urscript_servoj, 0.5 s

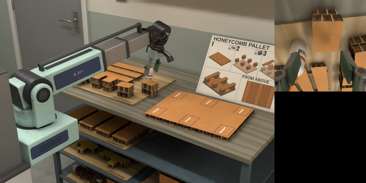R joints 9 97 113 113 15 -98 86, 725 -41 122, 1 26 -96, -100 4 0, 64. Torso joints 622. Camera -731 -1151 843, 70 58 -41, 63 -78 -2
servoj([0.1495, 1.6865, 0.113, 0.113, 0.2680, -1.7117, 1.4974])
rq_move(84)
set_torso([0.622])

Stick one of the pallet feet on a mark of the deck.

servoj([0.0628, 1.6608, 0.102, 0.102, 0.0026, -1.6572, 1.5819])
